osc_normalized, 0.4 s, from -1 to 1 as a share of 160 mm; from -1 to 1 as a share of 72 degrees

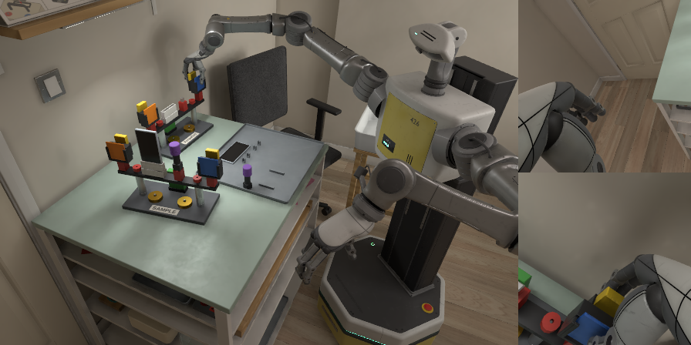R 613 -754 206, 0 0 -100, 63 -77 0, 42, tips 14 22 134, 26 80 135, 7 80 135, -11 46 60. L 604 338 233, 0 0 -100, -100 0 0, 104, tips 9 10 133, 25 -112 135, 6 -113 135, -11 -113 131. Base. Camera 936 763 872, -30 -73 -61, -93 38 0

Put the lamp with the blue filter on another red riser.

[0.001, -0.002, -0.012, 0.000, 0.000, 0.000, 0.42, 0.000, -0.182, 0.050, 0.010, 0.094, 0.023, 0.002, 0.088, 0.031, 0.000, 0.000, 0.000, 0.000, 0.000, 0.000, 0.000, 0.000, 0.000, -1.00, 0.000, 0.000, 0.000, 0.000, 0.000, 0.000, 0.000, 0.000, 0.000, 0.000, 0.000, 0.000, 0.000, 0.000, 0.000]
